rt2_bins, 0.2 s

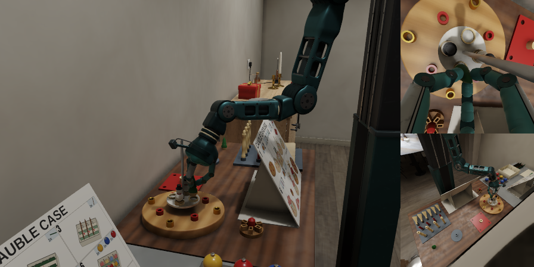R 480 168 136, 26 -23 -94, -41 -91 11, 12, tips 0 -16 152, 12 7 152, -11 7 152. Base. Camera 341 1203 612, 11 -95 -29, -99 -11 -1

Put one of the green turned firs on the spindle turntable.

0 128 127 126 123 129 128 255 128 128 128 128 128 128 128 128 128 128 128 128
